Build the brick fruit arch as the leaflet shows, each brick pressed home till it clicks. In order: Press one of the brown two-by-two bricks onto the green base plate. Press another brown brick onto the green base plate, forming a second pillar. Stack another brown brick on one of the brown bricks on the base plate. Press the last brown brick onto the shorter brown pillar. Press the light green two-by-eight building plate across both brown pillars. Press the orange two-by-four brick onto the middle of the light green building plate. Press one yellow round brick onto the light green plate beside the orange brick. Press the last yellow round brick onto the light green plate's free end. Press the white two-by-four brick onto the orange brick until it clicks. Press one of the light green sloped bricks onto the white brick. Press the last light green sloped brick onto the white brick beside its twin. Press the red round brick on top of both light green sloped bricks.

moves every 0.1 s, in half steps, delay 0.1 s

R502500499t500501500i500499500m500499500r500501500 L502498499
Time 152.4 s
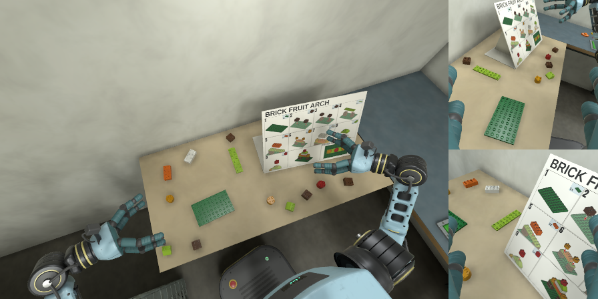C564 R580664327419539545547496588112t519434631i519566631m481566631r481434631e629701253 L449650271579527555560481423112t519566631i519434631m481434631r481566631e430676181

R493496504t500512500i500488500m500488500r500512500
R479492513499498498500
R455490531497492497500t500511500i500489500m500489500r500511500
R428492549496488493500t500509499i500490499m500490499r500510499
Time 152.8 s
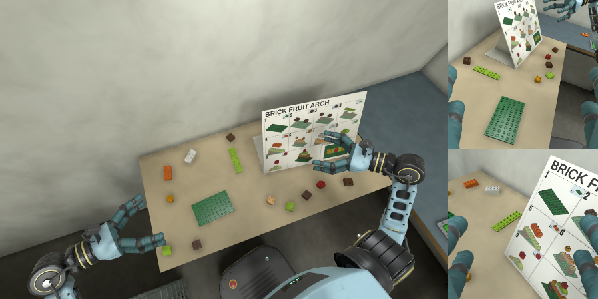C564 R578663328419539544546496589095t519445631i519556632m481556632r481444632e629701254 L449650271579527555560480423112t519566631i519434631m481434631r481566631e430676181

R406496565495484491500t500507500i500490501m500490501r500510501
R391498573495482488500t500504500i500496500m500496500r500504500
R383502566495480488500t500507500i500490500m500490500r500510500 L500500497
R378510552495482488500t500515500i500478499m500478499r500522499
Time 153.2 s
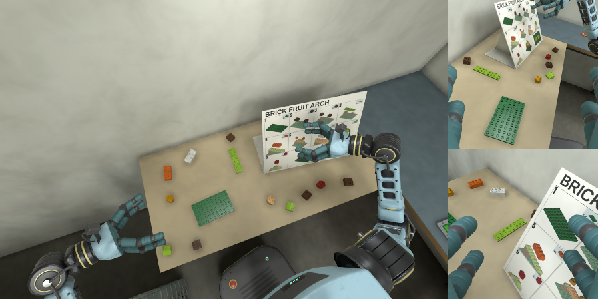C564 R562663338418545535537497593079t519452631i519548632m481548632r481452632e634693269 L449650271579527555560480423112t519566631i519434631m481434631r481566631e430676181

R379520522495482488500t500504500i500495500m500495500r500505500
R386532490497482487500t500495500i500507499m500507499r500493499
R394542457498482489500
R403550430498482489500
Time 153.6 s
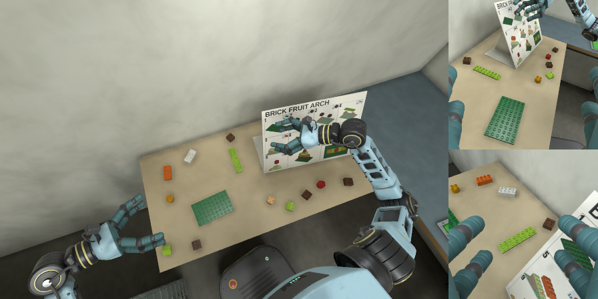C564 R543667341418552524527497596069t519456631i519541632m481541632r481459632e636681285 L449650271579527555560480423112t519566631i519434631m481434631r481566631e430676181

R407554414497480490500e484492527
R412556404495480488500e475500527
R414558403497478487500e465508530
R415558401497478487500e452518530
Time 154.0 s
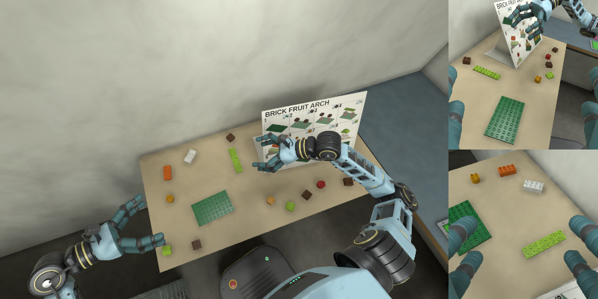C564 R528676328420558515517497599079t519452631i519548631m481548631r481452631e634679290 L449650271579527555560480423112t519566631i519434631m481434631r481566631e430676181

R415558401497478487500e440530531
R414556400497480487500e426540527
R414556400498480486500e416544525
R414554400500478487500e407546517
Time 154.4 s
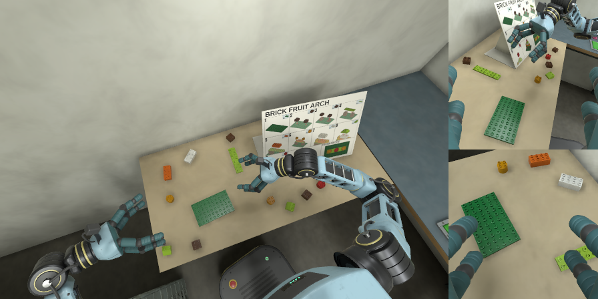C564 R514686312424564505505498600080t519452631i519548631m481548631r481452631e625683295 L449650271579527555560480423112t519566631i519434631m481434631r481566631e430676181

R415556399500478487500e401546511
R415556399500478487500e397544507
R415556399500478487500e395540501
R414556400500480487500e393536495
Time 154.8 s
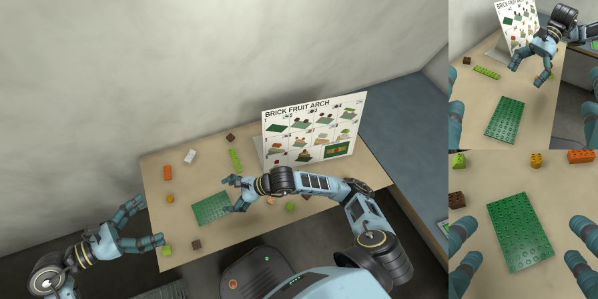C564 R498697294429571495492499600080t519452631i519548631m481548631r481452631e606692297 L448650271579527555560480423112t519566631i519434631m481434631r481566631e430676181

R414556400501480486500e392530488
R415556399501480486500e392526482
R415556399501478486500e394520478
R417556400502478487500e396516474
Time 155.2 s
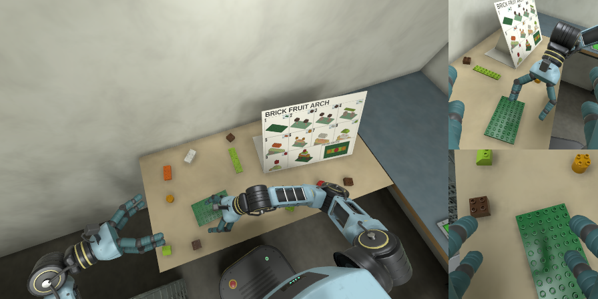C564 R486705280435576489482499598080t519452631i519548631m481548631r481452631e592695295 L448650271579527555560480423112t519566631i519434631m481434631r481566631e430676181

R418556402502480487500e397510470
R421554405502480487500e402506466
R432550418502484490500
R452544438502488493500
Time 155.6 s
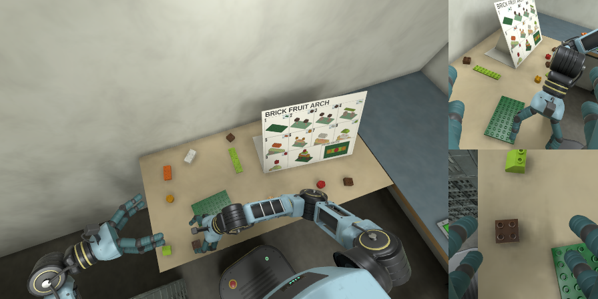C564 R472715265443581483471500596080t519452631i519548631m481548631r481452631e576697291 L448650271579527555560480423112t519566631i519434631m481434631r481566631e430676181

R473532463500492497500
R489516481
hold
hold
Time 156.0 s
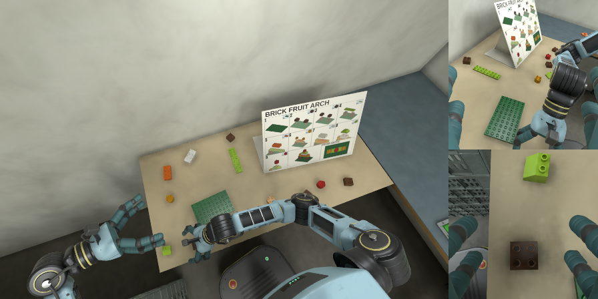C564 R467720259446582481467500594080t519452631i519548631m481548631r481452631e568698287 L448650271579527555560480423112t519566631i519434631m481434631r481566631e430676181

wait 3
R503498497
hold
R504498499
hold
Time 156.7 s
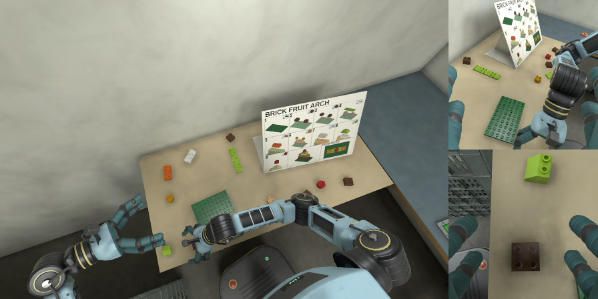C564 R467720258446582481467500594080t519452631i519548631m481548631r481452631e568698287 L448650271579527555560480423112t519566631i519434631m481434631r481566631e430676181

hold
hold
R500514500t500506500i500492500m500492500r500508500
R498528501502502499500t500511500i500487500m500487500r500513500
R498534501t500511500i500487500m500487500r500513500
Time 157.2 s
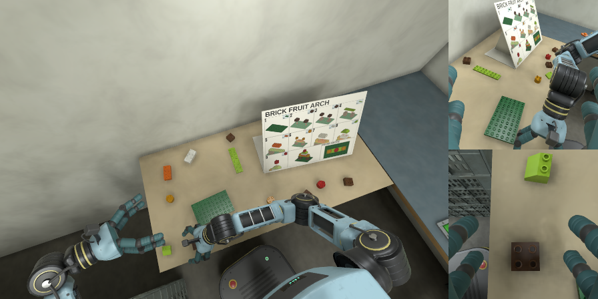C564 R467721258446582481467500594075t519455631i519546631m481546631r481454631e568698287 L448650271579527555560480423112t519566631i519434631m481434631r481566631e430676181

R501528502t500511500i500488500m500488500r500512500
R503518500501500502500t500512500i500488500m500488500r500512500
Rt500512500i500488500m500488500r500512500
Rt500512500i500488500m500488500r500512500
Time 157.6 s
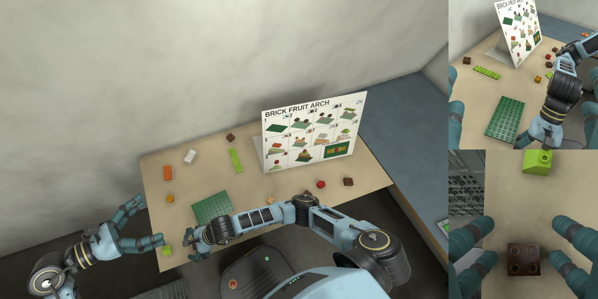C564 R467726259446582482468500595046t519469631i519531631m481531631r481469631e569699286 L448650271579527555560480423112t519566631i519434631m481434631r481566631e430676181

hold
Rt500507498i500490498m500490498r500510498
R503496500t500504500i500496500m500499500r500500501
R503482503t500507498i500490497m500489497r500511497
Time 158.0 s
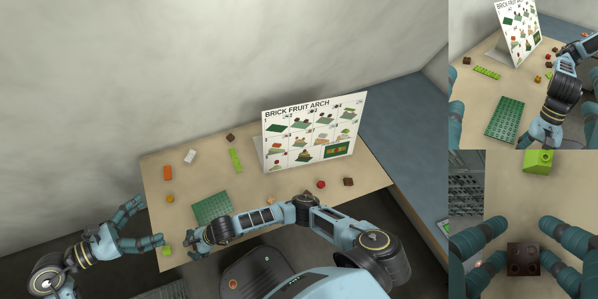C564 R467726259446582482467499595024t519480631i519520630m481522631r481478631e569699286 L448650271579527555560480423112t519566631i519434631m481434631r481566631e430676181

R502468509t500514495i500480492m500477491r500523491
R507462533500498500500t500518492i500474487m500469486r500532485
R511464565500496500500t500511495i500483492m500474489r500526489e509484526
R515472598500492500500t500490504i500513506m500497500r500503500e519478537
